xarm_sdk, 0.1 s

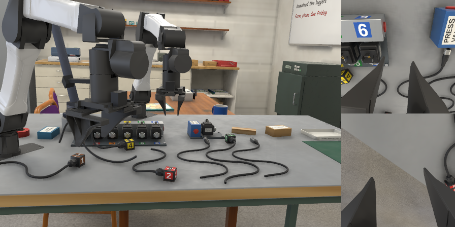R 397 -296 117, 0 3 -100, -2 100 3, 75. L 346 116 97, 3 -1 -100, 88 47 2, 40. Camera 904 -769 331, -52 82 -22, 84 54 4
right.set_servo_cartesian([397.4, -296.4, 117.5, 178.2, 0.0, -178.6])
right.set_gripper_position(850)
left.set_servo_cartesian([346.1, 116.2, 96.8, 178.7, 1.6, 118.2])
left.set_gripper_position(453)

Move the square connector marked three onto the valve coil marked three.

left.set_servo_cartesian([338.2, 80.1, 93.7, 178.1, 1.1, 103.9])
